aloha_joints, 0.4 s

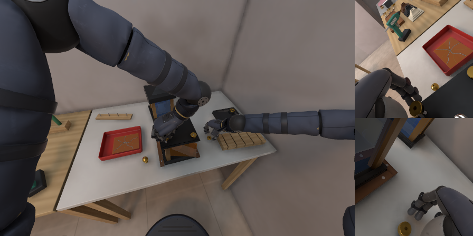R joints 97 48 -126 106 49 -31 57, 548 -186 38, 0 1 -100, 89 45 0, 37, tips 15 21 124, 24 73 125, 6 73 125, -9 40 66, -21 39 60. L joints 132 -7 -132 97 133 -87 172, 418 47 203, 0 0 -100, 19 -98 0, 18, tips 14 -30 124, 23 -63 125, 6 -64 125, -10 -43 56, -22 -42 51. Torso joints 696. Base. Head 0 45. Camera 132 0 590, 71 0 -70, 0 -100 0
[2.301, -0.124, -2.296, 1.698, 2.327, -1.520, 3.009, 0.19, 0.014, -0.030, 0.124, 0.023, -0.063, 0.125, 0.006, -0.064, 0.125, -0.010, -0.043, 0.056, -0.022, -0.042, 0.051, 1.691, 0.845, -2.196, 1.853, 0.863, -0.544, 1.003, 0.39, 0.015, 0.021, 0.124, 0.024, 0.073, 0.125, 0.006, 0.073, 0.125, -0.009, 0.040, 0.066, -0.021, 0.039, 0.060, 0.696, 0.000, 0.000, 0.000, 0.001, 0.782]

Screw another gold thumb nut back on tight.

[2.288, -0.146, -2.322, 1.699, 2.330, -1.484, 3.010, 0.04, 0.016, -0.041, 0.121, 0.022, -0.056, 0.123, 0.006, -0.060, 0.124, -0.010, -0.043, 0.056, -0.022, -0.042, 0.051, 1.691, 0.845, -2.196, 1.852, 0.864, -0.544, 1.002, 0.39, 0.015, 0.020, 0.124, 0.024, 0.073, 0.125, 0.007, 0.073, 0.125, -0.009, 0.040, 0.066, -0.021, 0.039, 0.059, 0.696, 0.000, 0.000, 0.000, 0.002, 0.783]
